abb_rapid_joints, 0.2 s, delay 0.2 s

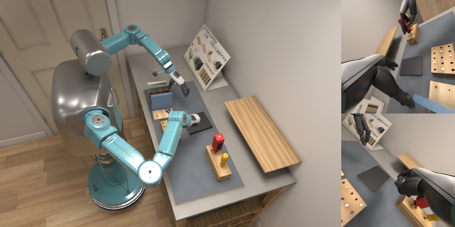R joints 77 59 -70 118 61 -65 49, 501 -200 195, -2 14 -99, 97 25 2, 0, tips 33 78 94, 29 110 121, 5 40 64. L joints 98 38 -93 107 72 -54 31, 506 68 200, 1 0 -100, -71 70 -1, 96, tips 15 12 123, 21 -106 124, 4 -105 125. Torso joints 325. Base. Camera 207 -889 1219, 16 61 -78, 97 -26 0
T_ROB_R: MoveAbsJ [76.9,58.7,-70.0,118.0,60.9,-65.0,48.6], vmax, fine, tool0;
T_ROB_R: g_MoveTo 0.0;
T_ROB_R: Set_thumb [32.7,78.0,94.4];
T_ROB_R: Set_index [28.9,110.2,121.4];
T_ROB_R: Set_middle [5.3,40.2,63.9];
T_ROB_L: MoveAbsJ [97.8,37.8,-93.5,107.2,71.8,-53.9,30.9], vmax, fine, tool0;
T_ROB_L: g_MoveTo 96.0;
T_ROB_L: Set_thumb [15.2,11.8,123.1];
T_ROB_L: Set_index [21.3,-106.1,124.1];
T_ROB_L: Set_middle [3.8,-105.5,125.2];
Set_torso [324.7];
Set_base [0.0,0.0,0.0];

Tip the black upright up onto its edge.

T_ROB_R: g_MoveTo 46.2;
T_ROB_R: Set_thumb [22.6,13.0,125.9];
T_ROB_R: Set_index [22.7,106.5,123.6];
T_ROB_R: Set_middle [4.4,69.6,117.3];
T_ROB_L: Set_thumb [14.9,12.5,123.2];
T_ROB_L: Set_index [22.1,-105.9,124.4];
T_ROB_L: Set_middle [3.9,-105.9,125.1];
Set_base [0.0,0.1,0.0];
